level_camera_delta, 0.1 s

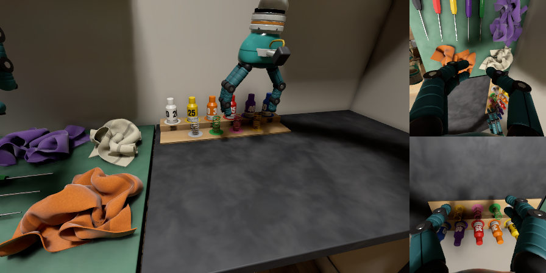R 104 137 393, -6 100 5, -97 -5 -24, 99, tips 0 -59 146, 12 57 147, -12 58 147. L -239 51 201, -6 94 34, -17 -34 92, 30, tips 0 24 145, 12 -24 146, -12 -23 146. Base. Head -14 29. Camera 233, 0 48 88, 100 0 0

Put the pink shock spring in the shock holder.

R510497476500500499501t500499500i500501500m500501500 L500500500500500500499t500500500i500500500m500500500 B500500500
